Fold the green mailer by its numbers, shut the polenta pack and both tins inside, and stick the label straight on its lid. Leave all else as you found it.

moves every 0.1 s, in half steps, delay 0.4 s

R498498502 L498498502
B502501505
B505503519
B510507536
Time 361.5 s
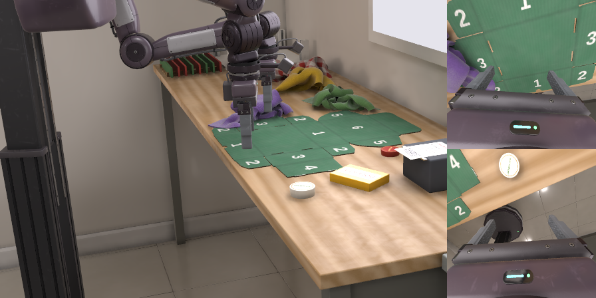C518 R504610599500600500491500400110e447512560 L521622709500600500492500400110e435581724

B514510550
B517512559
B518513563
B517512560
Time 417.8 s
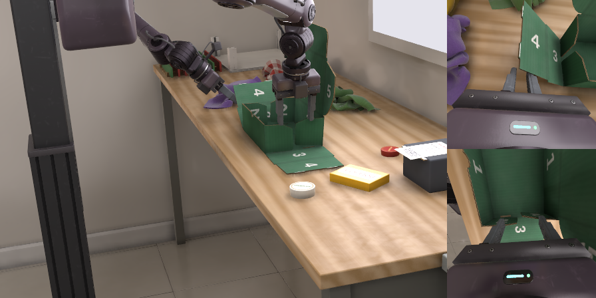C518 R536625678498597523598498520069e501529604 L501628761569571512519498402035e407555815

L509494462478508510532
R491524494497500505500 L507500464480508512500
R490524492 L504502477487504509500
R490526492497500505500 L500500490
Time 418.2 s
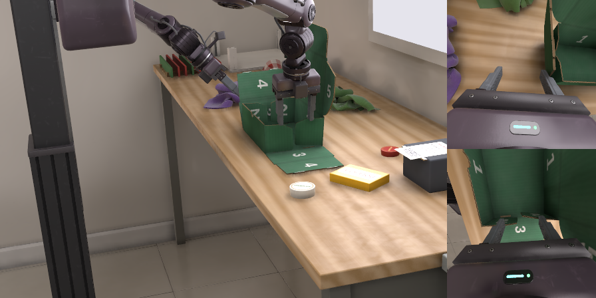C518 R536626678497597523598498520064e501530604 L503622754565576498515485402092e408553816

hold
hold
hold
hold
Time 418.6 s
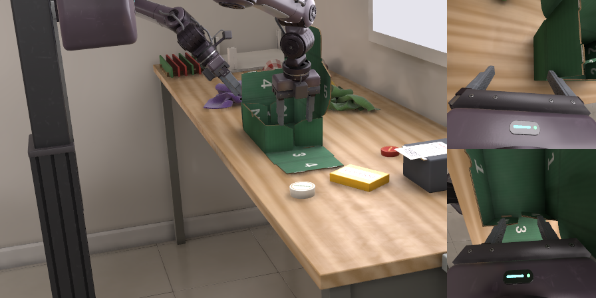C518 R536626678496597523598500520064e502530604 L504623749561579488513476404110e411554816

hold
L501500496
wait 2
L543468500499502504500
L584436502500502508500
L589448485505498513500
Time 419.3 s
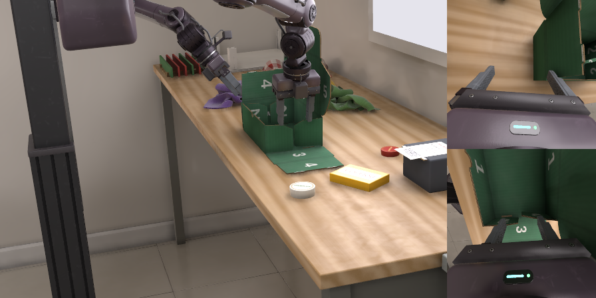C518 R536626678496597522598500520064e502530604 L504623749561579488512476404110e411554815

L567486455511496516500
L545518438515496515500
L528544444519496513500e588530430
L517556462518494511500
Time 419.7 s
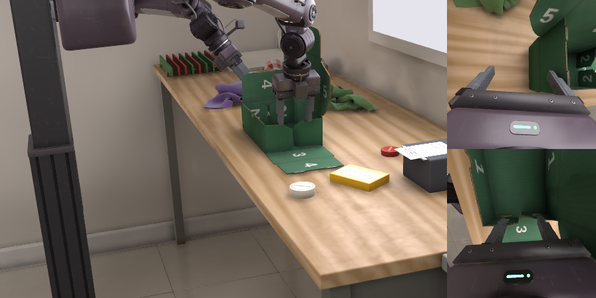C518 R536626678495597522598500520064e502530605 L517614748556582489513478403110e425560811

L512558477516494509500
L506552491514496508500
L502546502509498506478
L504538499505498505500
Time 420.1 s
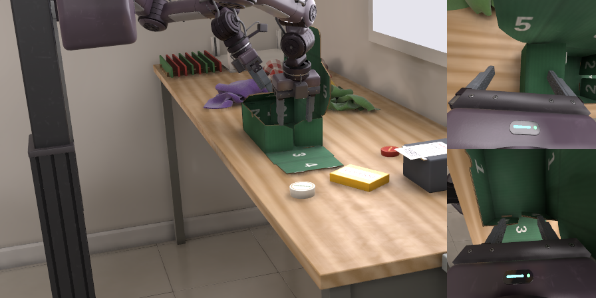C518 R536626678496597523598500520064e502529605 L524620738548587499517490402110e442566799

L506528491503500506460
L508528490501500506460
L507534495500500508460
L504536499500500508460
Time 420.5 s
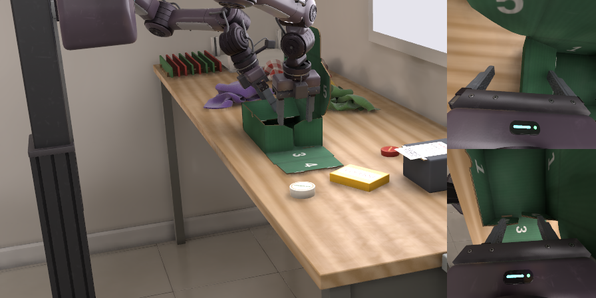C518 R536626678495597523598500520064e502529604 L526631736543590508520499402110e448570791

L502528500499500506460
L498518502501500504460
L498508500500500502460
L500500500500500500462
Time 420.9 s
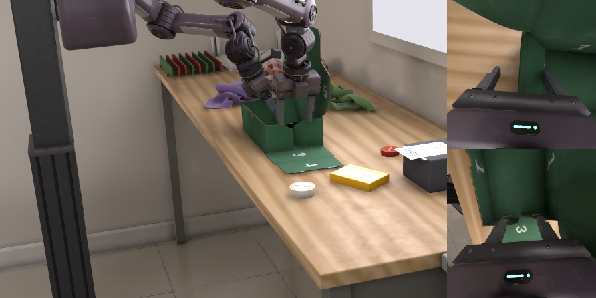C518 R536626678495597523598500520064e502529604 L527638734538592508520500402072e450571787

hold
L498500511
L498502513502498500490
L498500511504500499490
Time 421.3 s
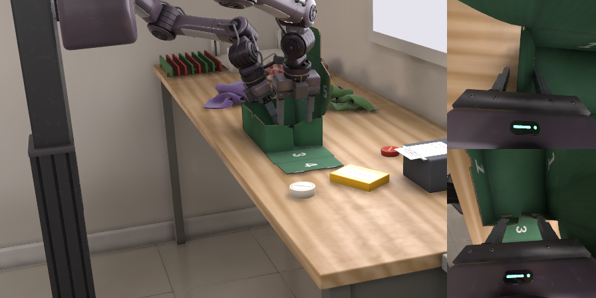C518 R536626678495597523598500520064e502529604 L527641734537593507520499402042e450571787

L499500506504500501490
L499498504502500502490
L500500502502500500491
L500500500504500499492
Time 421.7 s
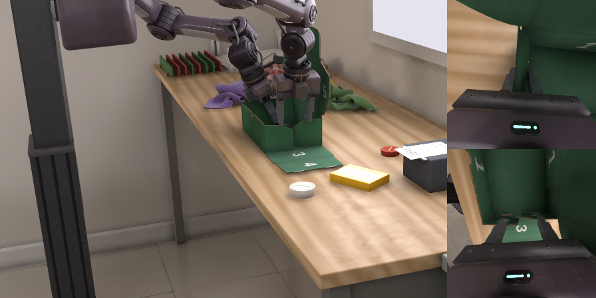C518 R536626677495597523598500520064e502529604 L527641734537593506520498402022e450571787

L500500498502500502494
L501500496500500500495e508494498
hold
hold
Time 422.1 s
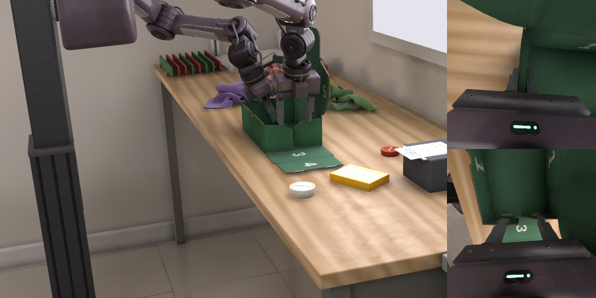C518 R536626677495597522598500520064e502529604 L527640735537593507520499402009e449571787

hold
L501498496
hold
hold
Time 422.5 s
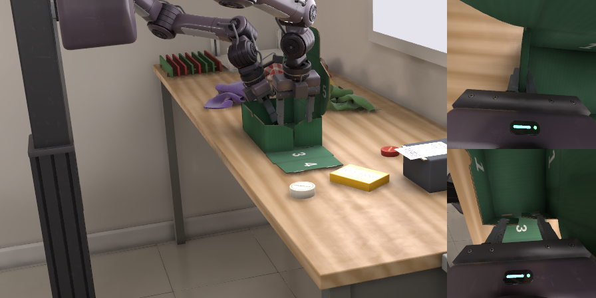C518 R536626677495597522598500520064e502529605 L527640735537593508520500402009e450571787

L501496494
L501502494
L501510494
L501518494
L501526496
R493526495499500504500 L501532496
L501536496
L499536496
hold
